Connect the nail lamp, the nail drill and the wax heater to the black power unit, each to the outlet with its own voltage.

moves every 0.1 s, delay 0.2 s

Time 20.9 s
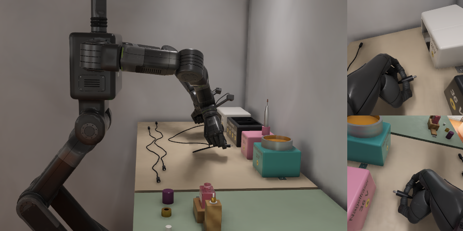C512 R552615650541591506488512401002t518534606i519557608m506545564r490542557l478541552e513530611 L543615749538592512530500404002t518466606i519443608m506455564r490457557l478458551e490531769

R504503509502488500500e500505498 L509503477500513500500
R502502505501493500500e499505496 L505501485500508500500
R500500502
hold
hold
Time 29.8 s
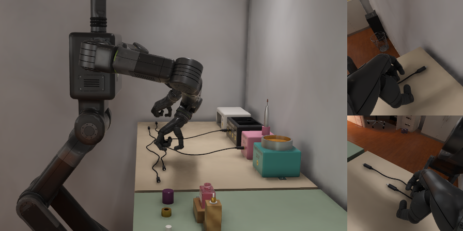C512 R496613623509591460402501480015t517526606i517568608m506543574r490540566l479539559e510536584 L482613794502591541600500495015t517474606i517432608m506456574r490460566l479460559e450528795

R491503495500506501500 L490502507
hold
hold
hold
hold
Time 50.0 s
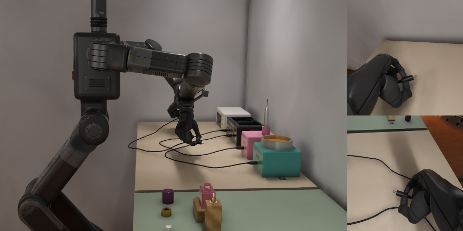C512 R525611650545589500454523414002t518534606i518557608m507545564r490543556l478542551e520533603 L512612773531592525563500422002t518466606i519443608m507455563r490458557l478459552e468524783

R528506549506482498500t501506497i501493496 L534506498500519499500r499499499e506505495
R528506549506482498500t501507497i502492496 L535505498500519499500t501496498i501505497l500500499
R529506550506482498500t501508496i502492495 L535506498500520500500t501495498i501506497
R528505548506482499500i502491495e493510527 L534504498500519500500t501494497i501507496
R527505546506483499500t501509496e491521522 L531504498500518500500t501493497i501508496
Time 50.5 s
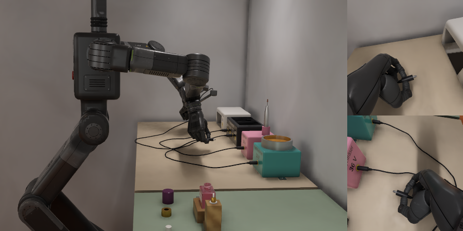C512 R538615675544587521481532407002t519534606i519556608m507545563r490543556l478542551e519534619 L529615772537592514535500406002t518466606i519443608m507455563r490457556l478458552e472526780

R524505540505485499500e490528517 L528504498500515499500t501492496i501508495
R521504534504487499500e489529515 L523504498501513499500
R515502523503491500500e491521510 L516502499500509500500t501491496i502509495m500500499
L508500499500505500500t500494498i501507497r500499499
R502500502t501508497i501492496r500501499 Lt500496499i500504498
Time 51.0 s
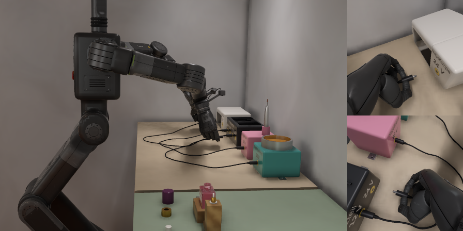C512 R550617696537585538504539408002t519534606i520556607m507545563r490543556l478542551e515543629 L543618771540592504510500401001t518466606i519444607m507455563r490457556l478459551e475526778

R499499499501500499500t500505498i500494497
Rt500504499i500495498 Lm500500501r500500501
R499499498 L499498499i501505498
Rr500500501
Rt501504498m500500501
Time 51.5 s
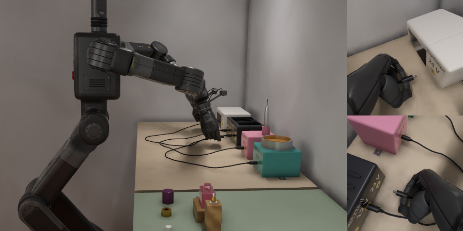C512 R551618698537584540507540409002t518534607i518556608m507545563r490543556l478542551e514546631 L545618771540592503507500400002t518466606i518443608m507455563r490457556l478459551e476527777

R500499498 L499498499
L498498498
hold
R499499498 L499498499
hold
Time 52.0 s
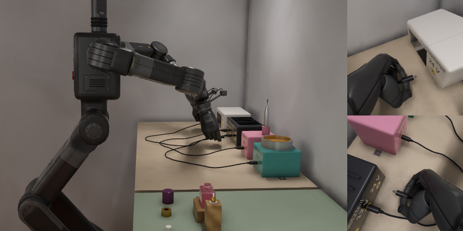C512 R551618697537584540507540409002t519534607i519556608m507545564r490543557l478542551e514546630 L544618771540592503507500400002t518466607i519443608m507455563r490457557l478459551e475526777

hold
hold
R508501499e497506503 L508501498500498500500
R516503500e495511505 L517504498500496500500
R520504500e493514506 L523504498
R518503500e493512506 L521502500
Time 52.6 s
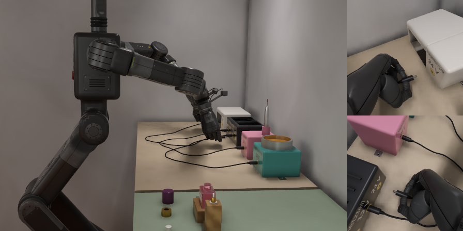C512 R553618697537584540507540409002t519534607i519556608m507545564r490543557l478542551e514546630 L546618771540592503509500400002t518466607i519443608m507455563r490457557l478459551e476527777

R513500500 L515499501500499499500
R508499500 L509498500
R506498500 L506498500
R506498500501500500500 L506498499
R505498499 L505499500
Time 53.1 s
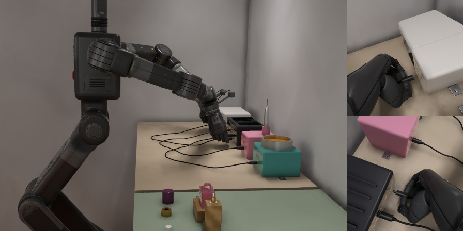C512 R560619698536584540506540409002t519534607i519556608m507545564r490543557l478542551e511550633 L554619771540592504512500401002t518466607i519443608m507455563r490457557l478459551e481529772

R504499499 L504498499
L503498499
Lt502495498i501506497
R501499499t501506498i501494496m500500499r500500499 Lt502494497r500500499
Ri502493496 Lt502493497i501507496
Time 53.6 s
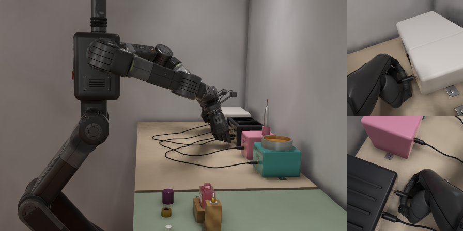C512 R562619698536584540506541409002t518534606i519556608m507545564r490543557l478542551e511550634 L556619772540592505512500401002t517466606i519443608m507455563r490457557l478459551e482530770

Rt501508497i502492495 Lt502492496i502508495m500500499
R502498499t502514493i503487492m500500501r500499501 L502498499t503485493i503514492m500500501r500500501l501500501
R505498500t503522487i504480485l500500501 L505498499t504478487i505520486
R508498500t504524485i505478483 L508498498t504476485i505522484
R510498500m500500499r500501499l501500500 L510498499t504476484m500500499r500500499
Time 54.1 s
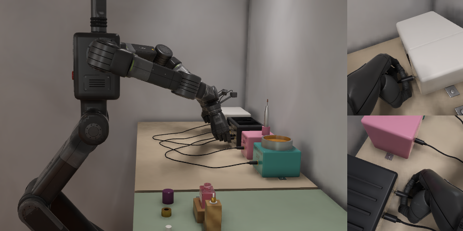C512 R562619698536584540506541409001t518534606i519556607m507545563r490543557l478542551e511550634 L556619772540592505512500401001t517466606i519444608m507455563r490457557l478459551e482530770

R511498499l500500499 L511498499l500500499
R511498499 L512497499i505522483
R509498499 L509497499
L509497500
hold
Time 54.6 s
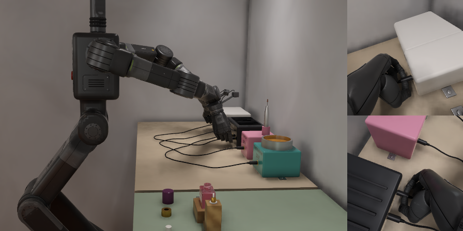C512 R564619699536584540506541409000t518536606i518557608m507545563r490543556l478542551e510550636 L558619771539592505512500401000t517465606i519444608m507455563r490457556l478459551e484531768

hold
R505498499t504521487i505478484 L505498499t505478486i505521484
R501498499t503517490i504481487 L501498499t503482489i504518488
R498498498t503515492i504484489 L498498499t503484491i503516490
R496498498t503513493i503485490 L496498499t502486492i503514491
Rt503512494i503487491 Lt502487493i502513492
Rt502509496i503489493 Lt502488494i502512493
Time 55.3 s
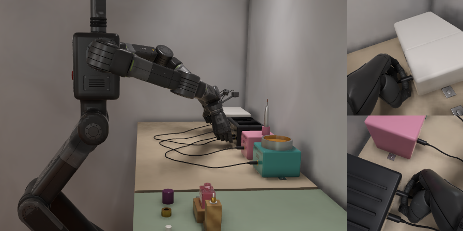C512 R564619698536584540506541409000t518535606i518556608m507545563r490543556l478542551e511550636 L558619771540591505512500401000t517465606i519444608m507455563r490457556l478459551e483531769

R498498499t501505498i501493496r499500499 L498498498t501490495i501511494
Rt500504499i501494497 L499498498t501489494
Lt500493496i501508496
Rt500504498 Lt500496498i501505498l500499500
Lt500494497i501506497
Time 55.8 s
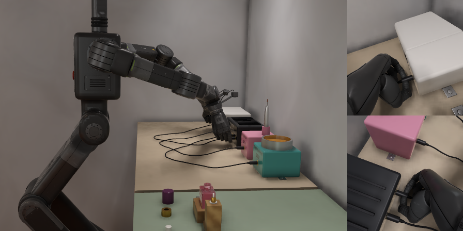C512 R563619698536584540506541409002t519534607i519556608m507545563r490543556l478542551e511550635 L558619771540592505512500401001t518465606i518444608m507455563r490457556l478459551e483530770

R500499500t500505497 L500499499i501507496
R501499500t500505498i501495497 L501499499t500494497i501506497
Rt500502500i500498499 Lt500498499i500502499
Rt500499500i500501500 L500498499t500501500i500499500
R499498499t501498500i500501500 Lt500502500i500499500
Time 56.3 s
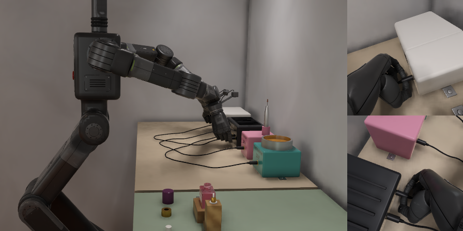C512 R563619698536584540506541409002t518534607i518557608m507545563r489543555l478542551e511550635 L558619771540592504512500401002t517466606i518444608m507455563r490457556l478458551e483530769

R499496499t501497500i500501500 L499496499t500502500i500498500
R497491499i500502499 L497491499t500503500i500498500
R493485498t500497500i500502499 L493484499t500503500i499497500
R485478495t499493501i499509499m500499504r500498504l501499503 L485478500t500507500i499491499m500501504r500502503l500501501
R476473492t498488500i498515498m500499506r500499503 L476473502t499512500i498487499m500502507r500503504l501503503
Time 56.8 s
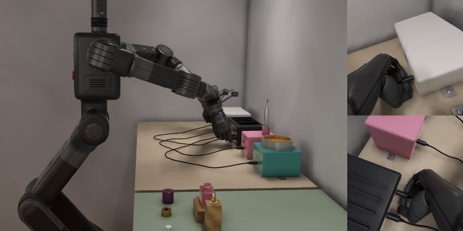C512 R563618699536584540506541409006t519531607i518560609m507545563r489543555l478542551e511549635 L558618771540592504512500401006t517468606i518441609m507455563r490457556l478458551e483530770

R468471490t497484503i498517500m500500506r500498507l501498506 L467470503t498515503i498483500m500502508r500502507l501502506
R462470489t496484510i498516509m500500506r500499504 L461469503t497516510i498483508m499500506l501501504e468486529
R458471489t497490508m500500505l500500503 L457471503t498509508m499499504r500500504l500500502e464490529
R457472490m500499504r500500502l500500502 L456473502t498505505i499494506m500499503r500500502l500500502
R459476491t499499500 L459476502t500502501r500500502
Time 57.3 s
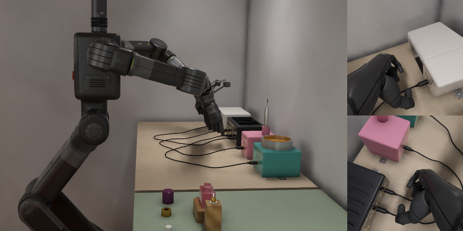C512 R552607696537584540507541409033t516514611i516579610m507544570r490541562l478539556e515545626 L546607772540591505512500401031t516485610i516422610m507457571r490460563l478460556e473522779

R464481492m500500501r500500502l501499502e504489495 L464480501t500501500m500500501r500500502
R470484493t501500500r500500502l501500501e505481498 L470483501t501500500l500500502
R477487494l501500501e505478500 L476487500
R486492495r500500502e503485501 L485492499
R493496497 L493496499l501501501
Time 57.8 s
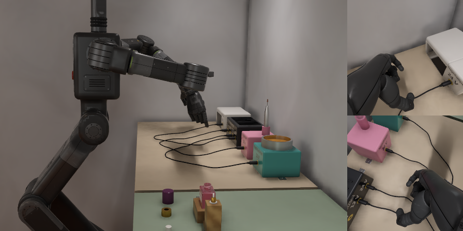C512 R534596692537584540507541409039t514510615i515584616m507544574r490541564l478539559e518540620 L528596774540591504512500401040t515491615i515416616m506456574r490460566l478460558e458518789

hold
hold
hold
hold
hold
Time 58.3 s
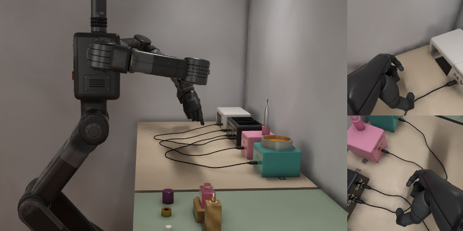C512 R531594691536584540506541409040t515510616i515584616m507544574r490541566l479539559e519536620 L524594774540592505512500401039t515490615i515416616m506456574r490460566l479461560e454517791

R499499500
hold
hold
R499499499
hold
hold
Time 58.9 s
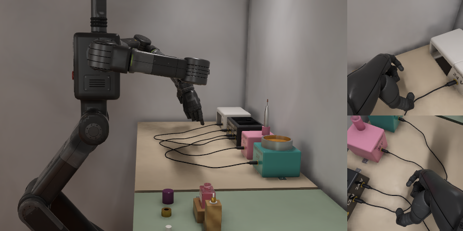C512 R531594691536584540506541409040t515510616i515584616m507544574r490541566l479539559e519536620 L524594774540592504512500401039t515490615i515416616m506456574r490460566l479461560e454517791

hold
hold
hold
hold
hold
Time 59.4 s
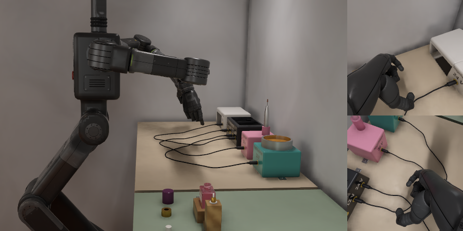C512 R531594691536584540506541409040t515510616i515584616m507544574r490541566l479539559e519536620 L524594774540592504512500401039t515490615i515416616m506456574r490460566l479461560e454517791

done
